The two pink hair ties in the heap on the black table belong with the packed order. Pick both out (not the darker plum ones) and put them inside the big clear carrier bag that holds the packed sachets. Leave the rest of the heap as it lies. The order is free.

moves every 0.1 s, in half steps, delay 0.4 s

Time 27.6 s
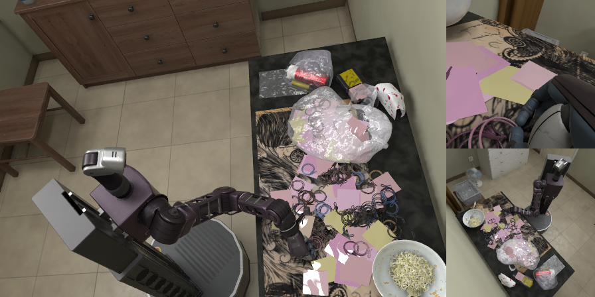C557 R499841343542591500504498400000t515527590i516544592m505537562r492533555l482532550e425834394

Rt500507498i501495497m500500497r500500498l501501498
Rt500509497i501492495
Rt500509497i501493495m500500497r500500497
R498498501m500500497l500500498
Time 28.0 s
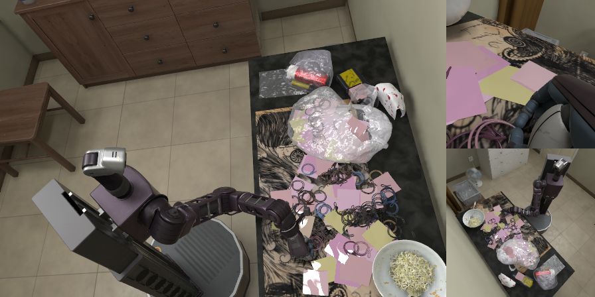C557 R499842343542591500504498400000t515527590i516541591m505536562r492533555l482532550e425834394

R499490503i501493495r500500498
R500480504t500508497m500500497r500500498l500500498e509488512
R503468507t500506498i501494497r500500498e514478518
R505462513t500504499i501496498m500500498r500500498l500501498e516470524
R507454519m500501498r500501498e517464527
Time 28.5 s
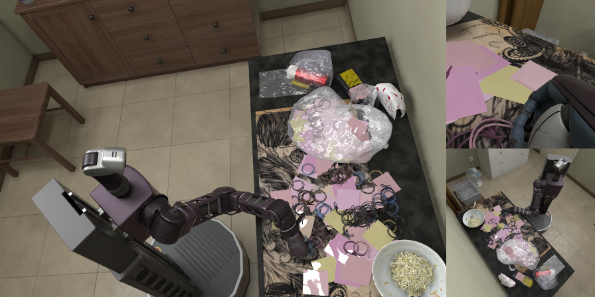C557 R499842343542591500504498400000t515530590i517539590m505537558r492533552l482533547e425833395

R510450524i501496497e519460531
R512444530e520454533
R510454526r500501500e515462526
Rm500500501e508480514
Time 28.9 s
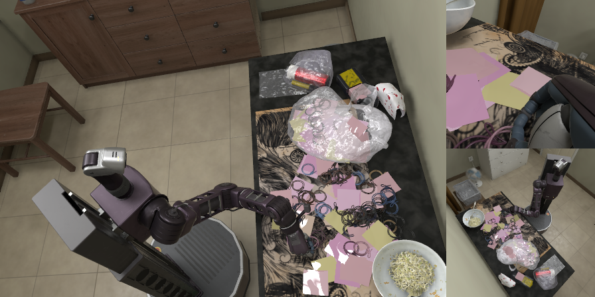C557 R500835345542591500504498400000t515530590i516539591m505537555r492533550l482534545e428828399

hold
hold
R498498501
hold
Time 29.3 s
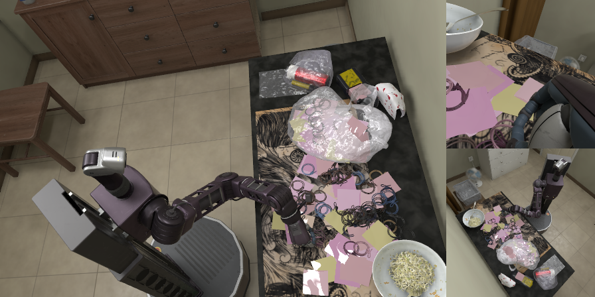C557 R502826350542591500504498400000t515530591i516539591m505538554r492535549l482534544e432821404

hold
hold
R499494503499498498500
R509472516497494497500
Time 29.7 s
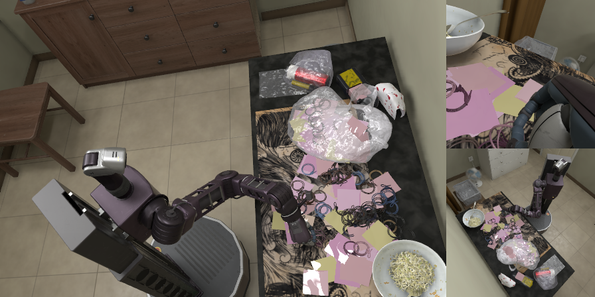C557 R502826350542591500504498400000t515530591i516539591m505538555r492535549l482534544e432821404

R517448532493486499500
R525434546488476498500
R529436551485468495500
R531442556484464493500e504490505
R535446559483464494500e506496498
